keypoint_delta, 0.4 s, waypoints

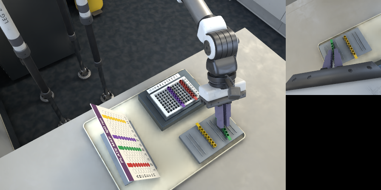R 226 635 301, 17 84 -52, -94 -1 -33, 7. Camera 679, 0 85 52, 100 0 0

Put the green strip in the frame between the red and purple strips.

R495474505495500497504500500
